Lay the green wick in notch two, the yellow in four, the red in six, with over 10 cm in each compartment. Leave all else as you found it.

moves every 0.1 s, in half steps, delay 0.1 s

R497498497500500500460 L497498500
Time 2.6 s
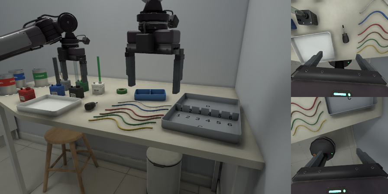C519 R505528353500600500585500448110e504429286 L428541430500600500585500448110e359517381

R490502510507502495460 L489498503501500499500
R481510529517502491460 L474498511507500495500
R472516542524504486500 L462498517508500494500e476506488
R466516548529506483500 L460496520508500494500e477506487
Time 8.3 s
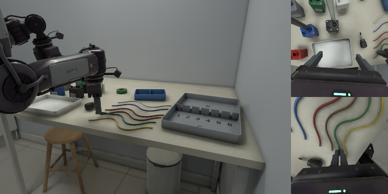C519 R455569413503600503517502402005e437519326 L404540443513597520585500447110e341519370

R541436494511490488500
R548426493512488484500
R552418494515486481500
R561416494516486480500
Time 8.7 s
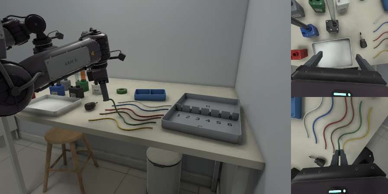C519 R465554412513598513526509404005e436519325 L404540443513597520585500447110e341519370

R563418493516486477500
R566418493517484475500
R566416493517482475500e514498499
R565418495517484475500e512498505
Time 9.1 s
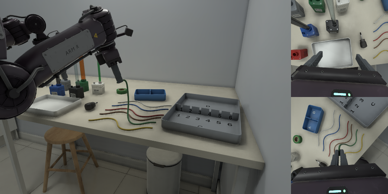C519 R480535411527592528539516409005e438519322 L404540443513597520585500447110e341519370

R565418495517484475500e514498508
R566420496517484475500e512498517
R568420500516484477500e511496526
R568424509512482478500e513494539
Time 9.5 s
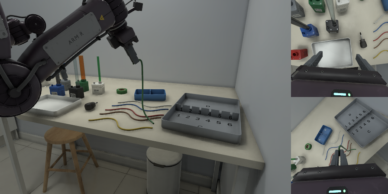C519 R495517410538581544554519418005e439519325 L404540443513597520585500447110e341519370

R568430514511484480500e517488552
R570440521509484481500
R573448530506484484500
R575460537504484487500
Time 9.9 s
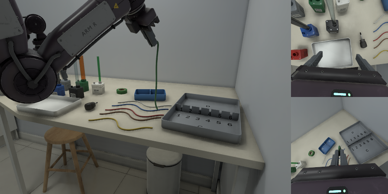C519 R511503415543572555567516428005e442516336 L404540443513597520585500447110e341519370

R577468541500484489500
R580478547498484490500
R580486552500484492500
R578492554498484493500
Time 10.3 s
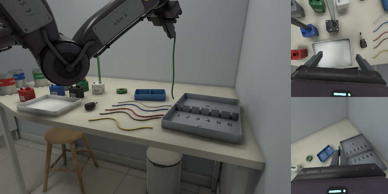C519 R528497426540568561577511437005e456510346 L404540443513597520585500447110e340519370

R580496552498486493500e599454488
R581498554498486493500
R578502551498484493500
R570510546498486493500
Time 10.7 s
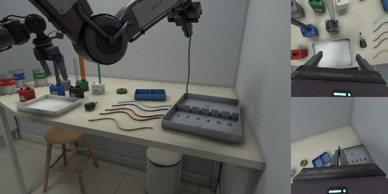C519 R547497438536568564584506447005e477500346 L404540443513597520585500447110e340519370

R561522540498488493500
R551534533498490496500
R541542524498494496500
R529548516498496496500
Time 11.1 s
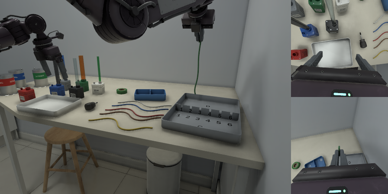C519 R560502448532567567589502455005e488489347 L404540443513597520585500447110e340519370

R517550508
R496548480494498500500
R477546451489500503500
R468544438485500508500 L497498497
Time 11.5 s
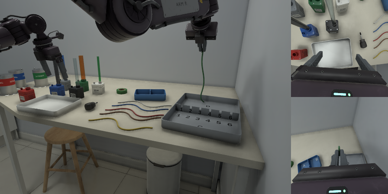C519 R562513446531569565590500457005e489488346 L404540443513597520585500447110e340519370

R466546433483500509500
R463552431478500512500
R460558425472500515500
R459558424469500515500
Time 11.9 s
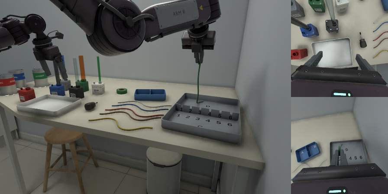C519 R555524431526580554590500457005e486495340 L404540442513597520585500447110e340519370

R460556425468500514500
R466546436472500512500
R474534454479500511500
R485518475
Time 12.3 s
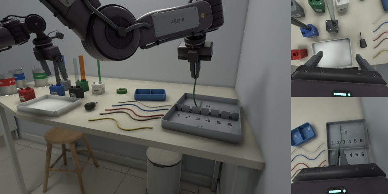C519 R548535417518591537590500457005e484498339 L404540443513597520585500447110e340519370

hold
hold
hold
hold
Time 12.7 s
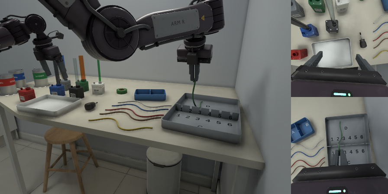C519 R548537415516593534590500457005e483498339 L404540443513597520585500447110e340519370

R496496499
R493494499
hold
hold
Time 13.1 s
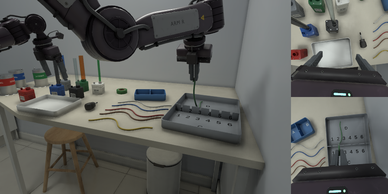C519 R547537415516593534590500457005e483498340 L404540443513597520585500447110e340519370

hold
hold
hold
hold
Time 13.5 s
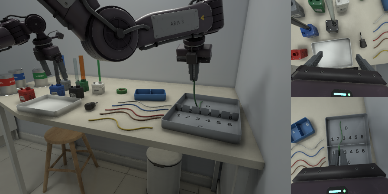C519 R547537415516593534590500457005e483498340 L404540443513597520585500447110e340519370

hold
hold
hold
hold
